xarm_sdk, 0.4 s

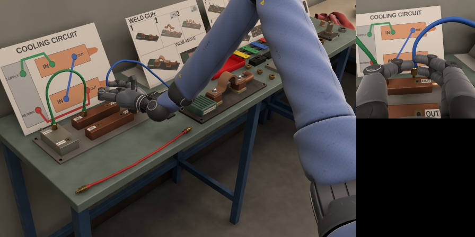R 722 -891 120, 79 -60 -13, -62 -77 -15, 3, tips 0 -15 159, 15 7 162, -15 13 161. Base. Camera 362 337 856, 7 -83 -56, -99 -11 5
arm.set_servo_cartesian([721.6, -891.5, 120.1, -132.0, -78.7, -86.1])
arm.set_gripper_position(16)
arm.move_thumb(0.0, -15.2, 158.8)
arm.move_index(15.2, 6.9, 162.3)
arm.move_middle(-15.2, 13.4, 160.6)
base.move(0.0, 0.0, 0.0)

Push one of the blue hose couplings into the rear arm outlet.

arm.set_servo_cartesian([731.2, -900.4, 108.7, -153.0, -81.8, -64.7])
arm.set_gripper_position(0)
arm.move_thumb(0.0, 2.0, 148.0)
arm.move_index(15.2, -9.4, 151.7)
arm.move_middle(-15.2, -1.0, 152.4)
base.move(0.1, 0.1, 0.0)
